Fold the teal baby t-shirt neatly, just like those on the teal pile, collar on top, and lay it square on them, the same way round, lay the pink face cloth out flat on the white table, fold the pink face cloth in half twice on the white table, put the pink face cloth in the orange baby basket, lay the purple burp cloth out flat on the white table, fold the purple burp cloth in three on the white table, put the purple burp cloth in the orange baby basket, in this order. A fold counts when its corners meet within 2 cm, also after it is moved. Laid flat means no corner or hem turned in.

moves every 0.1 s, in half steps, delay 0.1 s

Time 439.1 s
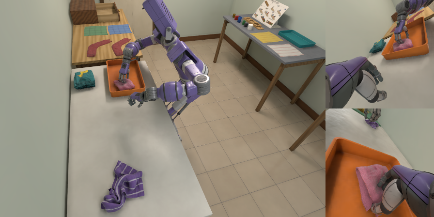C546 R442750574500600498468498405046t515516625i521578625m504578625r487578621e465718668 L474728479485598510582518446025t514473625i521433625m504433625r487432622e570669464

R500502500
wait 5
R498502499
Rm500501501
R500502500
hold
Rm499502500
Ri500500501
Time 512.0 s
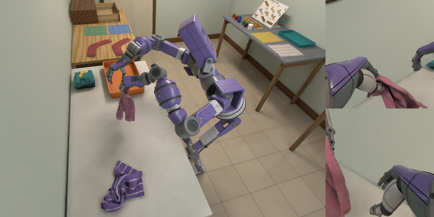C546 R445685485492594467413477457059t515508624i521584625m504581626r487585622e503666576 L464668445459590516591538518000t515457625i521445627m503450626r487453621e544675390

R499502509490498489500 L502490501494500501500
R498504511492498490500i500499500m500501500 L502490501496500502500
R498504511491500492500 L500490500495500504500
R498506511489500491500 L502490501495500504500
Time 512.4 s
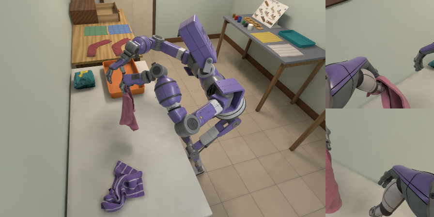C546 R445686486499592461412481457063t515508625i521586625m504586626r488586621e504667578 L464666445458590513590539517000t515457625i521445627m503450626r487453621e543673391

R498506511490500489500 L502490501493500503500
R498506511490500489500 L503488499493500503500
R498506511489500491500 L501490498
R498506511489500491500 L501490498496500502500
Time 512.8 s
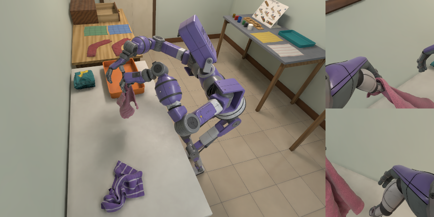C546 R445687488506589454410484459062t515508625i521585625m504586625r488586621e505669580 L465664445456589509589542515000t515457625i521445627m503450626r487453621e543672391

R498506511491500492500 L502490501496500502500
R498508511491500492500e508502513 L502490501494498501500
R499508509489500491500 L502490501494498501500
R499508509489500491500 L500490500496500502500
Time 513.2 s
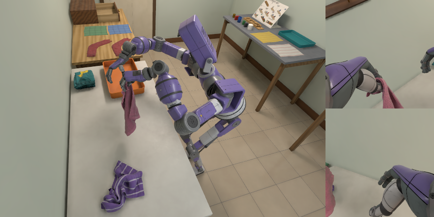C546 R444688490511585448410487459062t515508625i521585625m504586625r488586621e506671582 L465662445455589506589544515000t515457625i521445627m503450626r487453621e543670391

R500510512489500491500 L500490500496500502500
R500510512489500491500 L501488498496498502500
R501512510489502491500 L502490501496498502500
R499514509491502492500 L502490501
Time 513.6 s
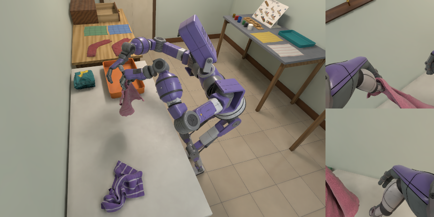C546 R445690492516580442409490460062t515508625i521585625m504586625r488586621e507673584 L465660445454589503588546514000t515457625i521445627m503450626r487453621e542669392

R499514509490502493500 L500490500497500501500
R499514509488500492500 L501490498496498502500
R501514510489500491500 L502490501496498502500
R500516512489502491500 L502490501496500502500
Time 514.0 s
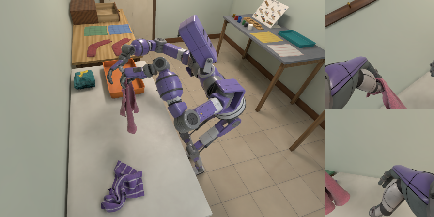C546 R445692494520574436408492462062t515508625i521585625m504586625r488586621e509676586 L465658445452588500587547514000t515457625i521445627m503450626r487453621e542667392

R500518512488502492500 L500490500497500501500
R501518510488502492500 L501490498497498501500
R501518510488502492500 L502488501497498501500
R501520510488502492500 L502488501496498502500
